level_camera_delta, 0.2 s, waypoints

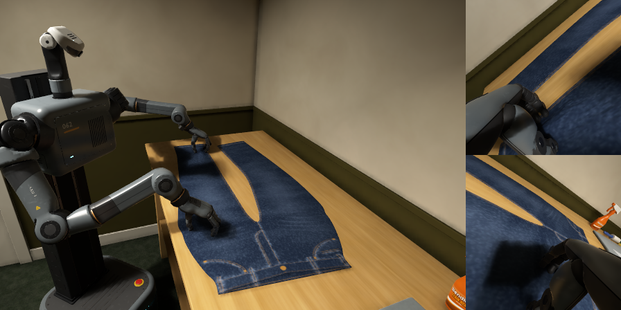R -89 649 806, 3 100 4, 100 -3 0, 59, tips 17 8 123, 27 84 125, 6 84 124, -16 84 121. L -157 649 1453, 2 100 -4, -98 1 -22, 39, tips 18 -18 124, 26 -73 125, 6 -73 124, -14 -68 121. Camera 668, 1 42 91, 100 -2 0

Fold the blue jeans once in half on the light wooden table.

R498511500500500500510t501491500i500500500m500501500r500500500 L505493504502497498518t499510500i501488500m500488500r499485500
